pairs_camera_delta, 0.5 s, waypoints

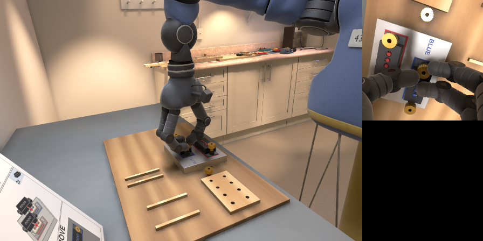R 12 64 574, 6 93 36, -79 27 -56, 2, tips 0 -16 158, 15 15 160, -15 2 156. Camera 319, -6 -93 -36

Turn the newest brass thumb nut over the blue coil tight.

position x=-3 y=-2 z=-2 rotation rx=-0.5 ry=-6.4 rz=-2.0 grip=+11 thumb thumb_x=+0 thumb_y=-6 thumb_z=+0 index index_x=+0 index_y=+5 index_z=+0 middle middle_x=+0 middle_y=+9 middle_z=+1
